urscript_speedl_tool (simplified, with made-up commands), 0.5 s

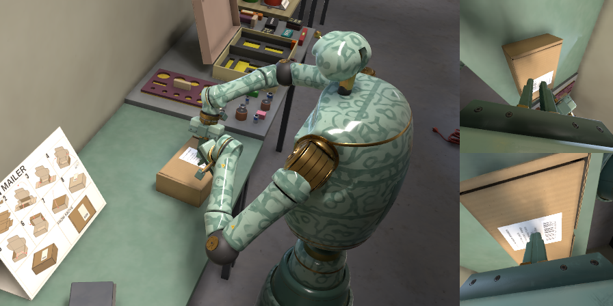R 28 1221 1563, -14 94 -30, 91 0 -42, 0. L 39 1154 1418, -30 77 56, -58 -61 54, 14. Base. Camera 2115, 7 61 79, 99 -11 0

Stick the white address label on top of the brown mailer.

right: speedl(in_tool([0.011, 0.044, 0.028, 0.00, 0.00, 0.00]), a=5)
right: rq_move(255)
left: speedl(in_tool([0.000, 0.000, 0.000, 0.00, 0.00, 0.00]), a=5)
left: rq_move(222)
set_base([0.000, 0.000, 0.000])
